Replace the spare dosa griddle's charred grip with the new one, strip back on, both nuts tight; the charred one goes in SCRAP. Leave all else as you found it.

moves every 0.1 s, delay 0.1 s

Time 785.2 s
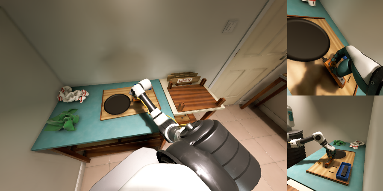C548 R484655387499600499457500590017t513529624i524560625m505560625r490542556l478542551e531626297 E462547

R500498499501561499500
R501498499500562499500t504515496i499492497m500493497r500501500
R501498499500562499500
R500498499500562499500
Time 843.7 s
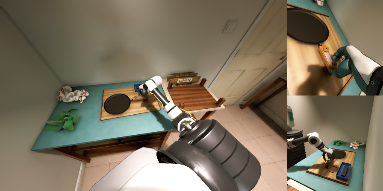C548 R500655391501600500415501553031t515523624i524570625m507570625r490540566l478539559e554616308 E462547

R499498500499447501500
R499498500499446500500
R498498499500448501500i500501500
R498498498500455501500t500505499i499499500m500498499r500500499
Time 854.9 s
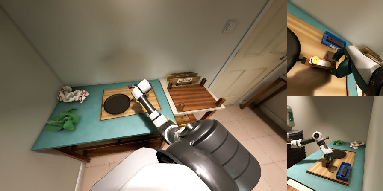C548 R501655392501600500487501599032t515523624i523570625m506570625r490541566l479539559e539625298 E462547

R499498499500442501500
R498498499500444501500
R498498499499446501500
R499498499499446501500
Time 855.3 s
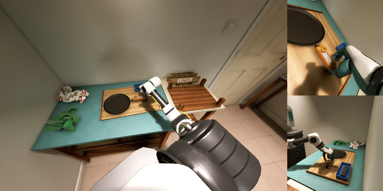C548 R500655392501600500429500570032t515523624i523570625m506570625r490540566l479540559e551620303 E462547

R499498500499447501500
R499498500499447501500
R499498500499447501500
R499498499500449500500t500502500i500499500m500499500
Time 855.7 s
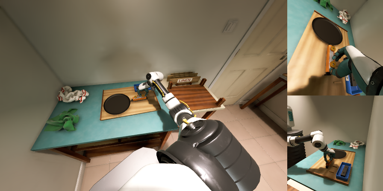C548 R500655392501600500400501499032t515523624i523570625m506570625r490540566l479540559e545608318 E462547

R498498498500456500500t500508499i500496499m500496499r500500498l500500499
R498498497500469500500t500503500i500498500m500499500r500501500l500499500
R499498497500484500500t500508498i500496499m500496499r500501498l500500499
R500498498500495500500t501514496i499494499m500495498r500500497l501500497
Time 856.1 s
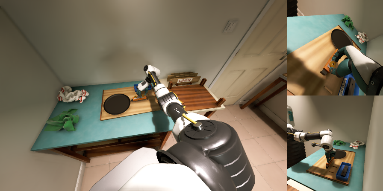C548 R500655391500600500410500457027t516526624i523567625m506568625r490541565l478539559e532599327 E462547

Rt501516496i499493499m500494498r500500497
Rt500511497i500497499m500497499r500500497
Rt500513497i500497499m500498500r500500497l501501498
Rl500501498
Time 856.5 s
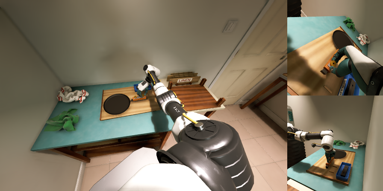C548 R500655392500600500410500456019t516529624i523564624m506563623r490540561l479540555e531598328 E462547

Rt501515496i499494499m500497500r500500497l500500498
Rm500496499l500500498
Rt501515496i499493499r500501497l500501498
Rl500501498
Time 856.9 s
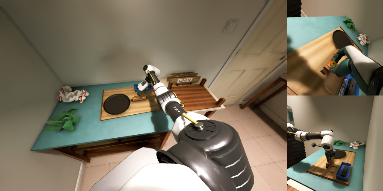C548 R500655392500600500410500456018t516530624i523563625m507561623r490540558l479540553e531598328 E462547

R498498498500502500500t501520494i499492498m499495499
R498498498500510500500t503530488i498486495m499490496r500501499l500501499
R498498499501521500500t503534485i498485494m499489495
R499498499501535500500t504535484i498483493m500487494r500501499
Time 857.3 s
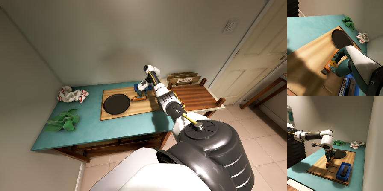C548 R500655392501600500406500467016t516530624i523562625m506560623r490542557l478542551e535602325 E462547

R499498498501544500500r499501499
R499498498500548500500
R498498498500549501500i497483494
R498498498501550501500t506535484i497484494r500501500
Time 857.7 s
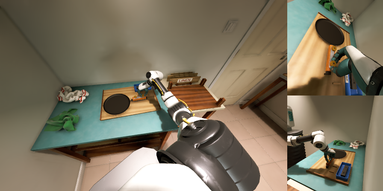C548 R500655392501600499403501525016t514530624i524562624m507560624r490542556l478542551e550612314 E462547

R498498498501549501500
R498498499501541500500
R498498499501532500500
R498497499501519500500
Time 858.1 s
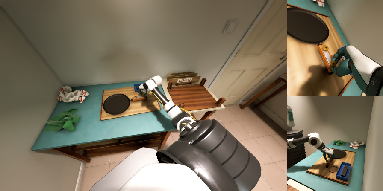C548 R500655392500600500431501572016t514530624i523562625m507561624r490543556l478542551e552619305 E462547

hold
Rt508535484m498486493
hold
hold
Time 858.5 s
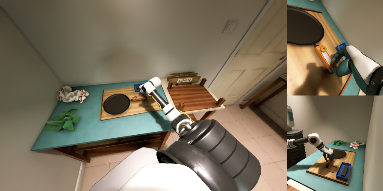C548 R500655392500600500436500577015t515531624i523562625m506560624r490543556l478542551e551620303 E462547

R498498500500509500500
R498498500500520500500
R498498499500532500500
R499498499501539500500
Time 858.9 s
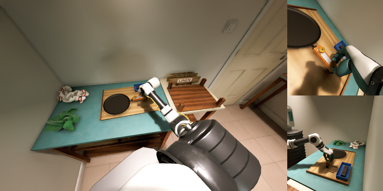C548 R500655392500600499449501586015t515531624i523562625m505560623r490543556l478542551e549621302 E462547

R499497499501537500500
R499497499501530499500
R499497500500518499500
hold
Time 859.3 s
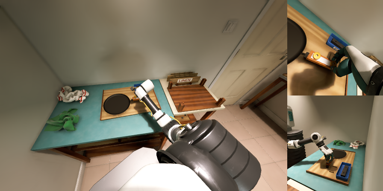C548 R500655392500600500492500600015t513531624i523562625m505561624r490543556l478542551e538626298 E462547

Rt510535484i497483494
R499497500501500500500
hold
hold
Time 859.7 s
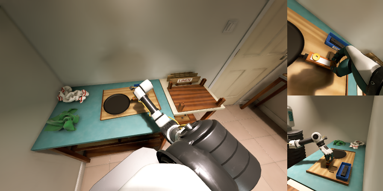C548 R500655392500600500493500600015t514531624i523562625m505561624r490543556l478542551e537626298 E462547

R499498500500511500500
R499498499500521500500
R499498499500528500500
R499498499500527499500
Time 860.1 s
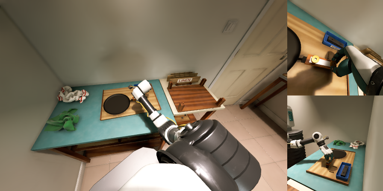C548 R500655392500600500510500600015t514531624i523562625m505561624r490543556l478542551e534626297 E462547

R500497500500519499500
Rt512535484i498482493
hold
R499497499t512532485m500488494
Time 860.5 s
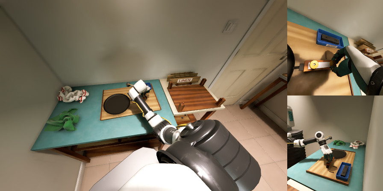C548 R501655392500600500530500595014t514532624i525563625m505559623r490543556l478542551e527626298 E462547

Rt511531486m500490495
R499497499501505500500t511529488i496482493m500491496
R499497499501512500500t511528489
R499497499500514500500t511527489
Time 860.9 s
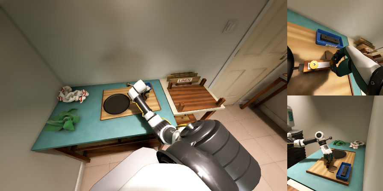C548 R501655392500600500536500593014t514532624i525563625m506559624r490543556l478542551e526626298 E462547

R498497499500509500500i496483493m500492496
Rt512526489
Rt512525490
Rt512527489
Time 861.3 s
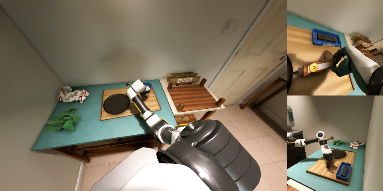C548 R501655392500600500543500590014t514532624i523564625m506560624r490543556l478542551e524625298 E462547

R499497499500500500500t510522492i498486495m500493497
R499497499500495500500t503507498i499495499m500498499
R499497499500490500500t500499500i500501500m500501500
R498498500500486500500t500497500i500503500m500503500
R498498500500486500500t501495500i500505500m500505500
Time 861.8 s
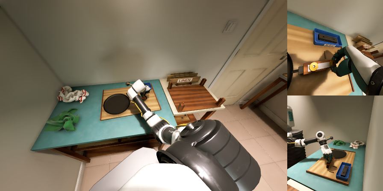C548 R501655392500600500537500593017t513531624i523565626m506561624r490543556l478542551e525625298 E462547

R499498500500490500500t501491500i500507500m500509501r500498503l501498502
Rt502492500i500504500m500510501r500499503l500499503
Rt501496500i500501500m500506501r500498506l501498506
Rm500501501r500500504l500499504
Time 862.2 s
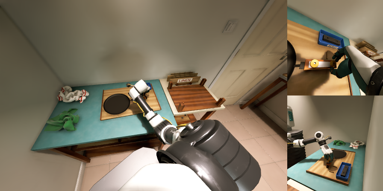C548 R500655392500600500525500597032t514523624i524572626m506569625r490542558l478540553e528626298 E462547

Rt500501501
R500498499r500500502l500500502
R500497499r500500502
R500490499t500501500r500500502
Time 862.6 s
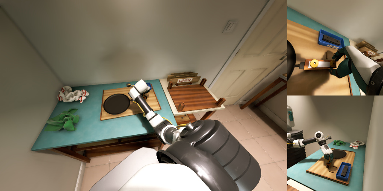C548 R500655392500600500525500597033t515523625i524571626m506571626r490541563l478539558e528626298 E462547

R500482499501500500500t500495500i500505500m500505500r500500502l501500502
R500474497503500501500t500483500i500517500m500517500
R501471493506500501500t500481500i500519500m500519500r500499501
R502472488511500502500r500499501
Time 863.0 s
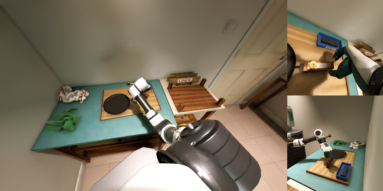C548 R501649392499600502525498597052t515513625i524581626m506581626r490541565l479539559e529625298 E462547

R503475484515500503500
R503478482518500505500
R503478481519500505500
R503478481519500505500
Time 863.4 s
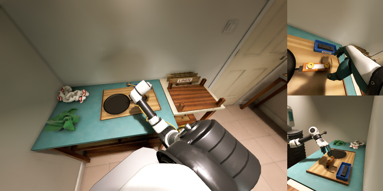C548 R501639388495597522525480595072t515503625i524590626m506590626r490540566l479539560e534629291 E462547

R503479482519500505500
R503479482519500505500
R503480482519500505500
R503482484518500504500
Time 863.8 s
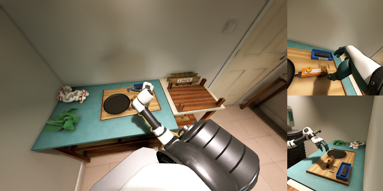C548 R503630381489587548528456585072t515503625i524590626m506590626r490540566l479539560e542633276 E462547

R502485486515500503500
R501489490511500502500
R500491493507500502500
hold
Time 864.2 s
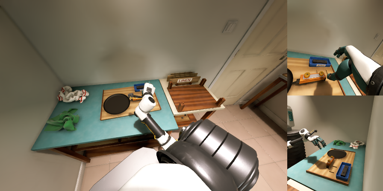C548 R503625378486577562529444577072t515503625i524590626m506590626r490540566l479539560e546634269 E462547

hold
R499499500501500500500
hold
hold
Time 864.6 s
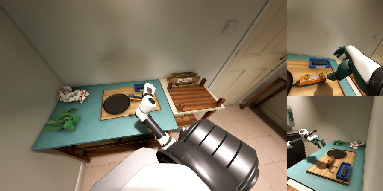C548 R503625377486576563530443576072t515503625i524590626m506590626r490540566l479539560e546634268 E462547

hold
hold
hold
hold
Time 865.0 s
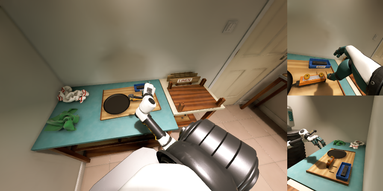C548 R503625377486576563530443576072t515503625i524590626m506590626r490540566l479539560e546634268 E462547

hold
hold
hold
hold
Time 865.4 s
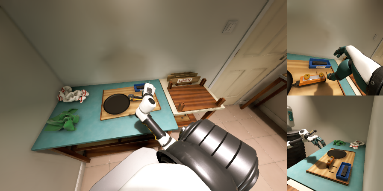C548 R503625377486576563530443576072t515503625i524590626m506590626r490540566l479539560e546634268 E462547

done
